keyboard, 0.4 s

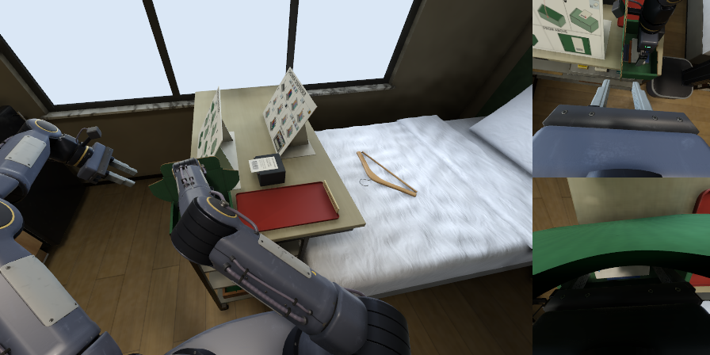R -226 683 449, 0 100 -1, 97 0 24, 110. L -423 507 471, 59 79 15, 24 0 -97, 40. Base. Head -12 47. Camera 727, 0 73 68, 100 0 0

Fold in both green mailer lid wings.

R> d4 r46 s1 i1 q4 j2
